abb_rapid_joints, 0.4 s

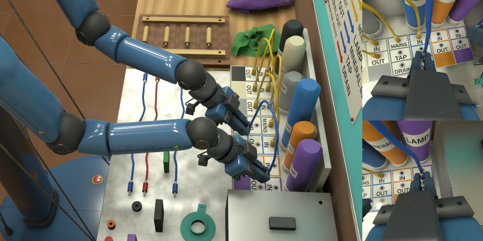R joints -3 14 82 -5 -52 1, 682 -202 100, 71 -4 -71, 2 -100 8, 12. L joints -29 18 77 -12 -53 13, 639 -56 99, 67 -19 -72, -32 -94 -6, 12. Torso joints 786. Base. Camera 528 -812 1111, -5 61 -79, 100 6 -2
T_ROB_R: MoveAbsJ [-2.9,14.3,82.4,-5.4,-51.9,1.3], vmax, fine, tool0;
T_ROB_R: g_MoveTo 12.1;
T_ROB_L: MoveAbsJ [-29.3,18.4,76.9,-12.1,-52.5,12.7], vmax, fine, tool0;
T_ROB_L: g_MoveTo 12.1;
Set_torso [786.0];
Set_base [0.0,0.0,0.0];

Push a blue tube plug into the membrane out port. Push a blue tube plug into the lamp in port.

T_ROB_R: MoveAbsJ [-2.8,15.2,78.1,-6.6,-43.8,9.0], vmax, fine, tool0;
T_ROB_R: g_MoveTo 0.0;
T_ROB_L: MoveAbsJ [-29.7,19.3,71.8,-16.5,-43.5,21.9], vmax, fine, tool0;
T_ROB_L: g_MoveTo 0.0;
Set_base [-0.1,0.0,0.0];
